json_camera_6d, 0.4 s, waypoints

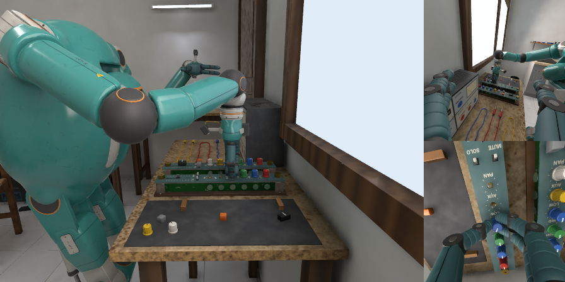R 54 83 697, 2 97 25, 12 -25 96, 4, tips 0 -10 144, 12 9 145, -12 12 147. L -47 -297 1062, 28 30 -91, -96 4 -28, 126, tips 0 75 145, 12 -74 147, -12 -74 147. Base. Camera 314, -2 -97 -25
{"right": {"position": [0.054, 0.083, 0.697], "rotation": [-0.993, -0.008, 0.120, 0.119, -0.247, 0.962], "gripper": 0.004, "thumb": [0.000, -0.010, 0.144], "index": [0.012, 0.009, 0.145], "middle": [-0.012, 0.012, 0.147]}, "left": {"position": [-0.047, -0.297, 1.062], "rotation": [0.046, -0.952, -0.301, -0.959, 0.042, -0.280], "gripper": 0.126, "thumb": [0.000, 0.075, 0.145], "index": [0.012, -0.074, 0.147], "middle": [-0.012, -0.074, 0.147]}, "base": [0.000, 0.000, 0.000]}

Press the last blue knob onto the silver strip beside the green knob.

{"right": {"position": [0.055, 0.074, 0.695], "rotation": [-0.993, -0.004, 0.122, 0.119, -0.247, 0.962], "gripper": 0.000, "thumb": [0.000, 0.011, 0.133], "index": [0.012, -0.005, 0.139], "middle": [-0.012, -0.009, 0.136]}, "left": {"position": [-0.048, -0.297, 1.062], "rotation": [0.046, -0.952, -0.301, -0.959, 0.042, -0.280], "gripper": 0.126, "thumb": [0.000, 0.075, 0.145], "index": [0.012, -0.074, 0.147], "middle": [-0.012, -0.074, 0.147]}, "base": [0.000, 0.000, 0.000]}
